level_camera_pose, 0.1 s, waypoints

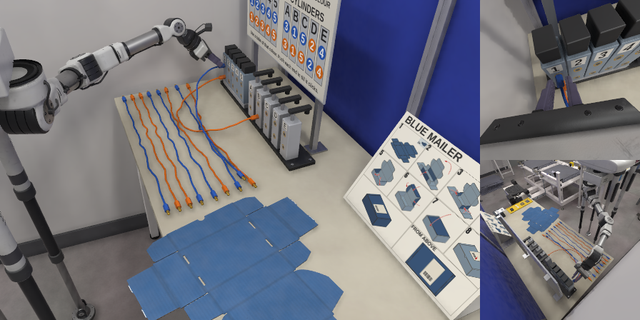R -85 721 1497, 67 70 23, 31 0 -95, 22. Base. Camera 847, 0 63 78, 100 0 0
R479680624567570523531500405022 B500500500

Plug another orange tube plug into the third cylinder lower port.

R475675618570570514519500402022
